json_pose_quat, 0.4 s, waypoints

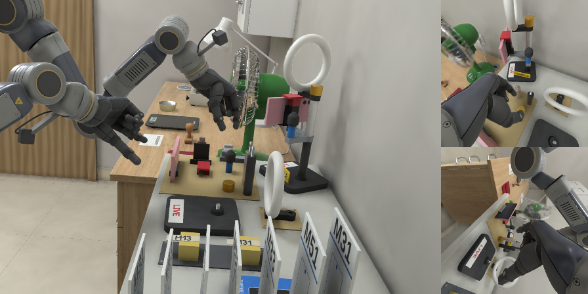R 449 61 149, 74 19 -64, -25 97 0, 72, tips 15 -12 123, 15 106 124, 6 44 74, -10 40 66, -21 39 60. L 599 235 170, 35 -30 -89, -45 -88 12, 22, tips 15 -21 124, 15 -72 125, 6 -44 74, -10 -40 66, -21 -39 60. Camera 734 -658 453, -15 92 -35, 98 20 9
{"right": {"position": [0.449, 0.061, 0.149], "rotation": [0.418, -0.117, 0.899, 0.053], "gripper": 0.072, "thumb": [0.015, -0.012, 0.123], "index": [0.015, 0.106, 0.124], "middle": [0.006, 0.044, 0.074], "ring": [-0.010, 0.040, 0.066], "little": [-0.021, 0.039, 0.060]}, "left": {"position": [0.599, 0.235, 0.170], "rotation": [0.113, 0.947, -0.213, 0.211], "gripper": 0.022, "thumb": [0.015, -0.021, 0.124], "index": [0.015, -0.072, 0.125], "middle": [0.006, -0.044, 0.074], "ring": [-0.010, -0.040, 0.066], "little": [-0.021, -0.039, 0.060]}}

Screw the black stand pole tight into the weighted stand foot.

{"right": {"index": [0.016, 0.106, 0.124], "middle": [0.006, 0.044, 0.075]}, "left": {"position": [0.662, 0.234, 0.148], "rotation": [0.002, 0.963, -0.268, 0.000], "thumb": [0.015, -0.021, 0.125], "middle": [0.006, -0.044, 0.073], "ring": [-0.010, -0.041, 0.066]}}
